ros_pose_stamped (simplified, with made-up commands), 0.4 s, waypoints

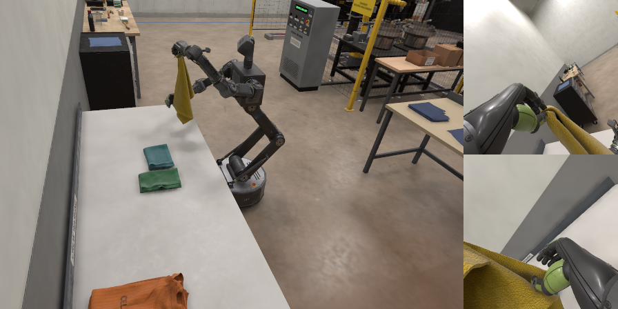R 580 130 1054, 22 98 0, 98 -22 0, 32, tips 15 23 124, 21 70 125, 4 71 125, -13 71 122, -28 73 109. L 539 173 1384, 19 -64 -74, -21 71 -67, 0, tips 17 -43 122, 22 -59 126, 4 -55 124, -12 -51 122, -28 -53 109. Base. Camera 870 2022 2001, -30 -76 -58, -95 31 8
right_pose: {position: {x: 0.5804, y: 0.1297, z: 1.0537}, orientation: {x: -0.552, y: -0.441, z: -0.553, w: 0.442}}
right_gripper: {position: 0.0321}
right_thumb: {thumb_x: 0.0151, thumb_y: 0.0233, thumb_z: 0.1240}
right_index: {index_x: 0.0210, index_y: 0.0703, index_z: 0.1252}
right_middle: {middle_x: 0.0041, middle_y: 0.0705, middle_z: 0.1252}
right_ring: {ring_x: -0.0128, ring_y: 0.0714, ring_z: 0.1219}
right_little: {little_x: -0.0276, little_y: 0.0734, little_z: 0.1095}
left_pose: {position: {x: 0.5387, y: 0.1730, z: 1.3837}, orientation: {x: -0.136, y: 0.924, z: -0.355, w: 0.052}}
left_gripper: {position: 0.0000}
left_thumb: {thumb_x: 0.0170, thumb_y: -0.0430, thumb_z: 0.1221}
left_index: {index_x: 0.0218, index_y: -0.0595, index_z: 0.1260}
left_middle: {middle_x: 0.0037, middle_y: -0.0549, middle_z: 0.1238}
left_ring: {ring_x: -0.0124, ring_y: -0.0514, ring_z: 0.1218}
left_little: {little_x: -0.0276, little_y: -0.0532, little_z: 0.1094}
base: {forward: 0.0000, left: 0.0000, turn_left: 0.000}

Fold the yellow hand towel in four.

right_pose: {position: {x: 0.5807, y: 0.1361, z: 1.0540}, orientation: {x: -0.552, y: -0.441, z: -0.553, w: 0.442}}
right_thumb: {thumb_x: 0.0152, thumb_y: 0.0227, thumb_z: 0.1239}
right_index: {index_x: 0.0211, index_y: 0.0707, index_z: 0.1250}
right_middle: {middle_x: 0.0041, middle_y: 0.0704, middle_z: 0.1252}
right_ring: {ring_x: -0.0128, ring_y: 0.0713, ring_z: 0.1220}
right_little: {little_x: -0.0275, little_y: 0.0741, little_z: 0.1094}
left_pose: {position: {x: 0.5386, y: 0.1726, z: 1.3839}, orientation: {x: -0.136, y: 0.924, z: -0.354, w: 0.051}}
left_thumb: {thumb_x: 0.0176, thumb_y: -0.0588, thumb_z: 0.1150}
left_index: {index_x: 0.0204, index_y: -0.0445, index_z: 0.1203}
left_middle: {middle_x: 0.0041, middle_y: -0.0514, middle_z: 0.1221}
left_ring: {ring_x: -0.0124, ring_y: -0.0522, ring_z: 0.1218}
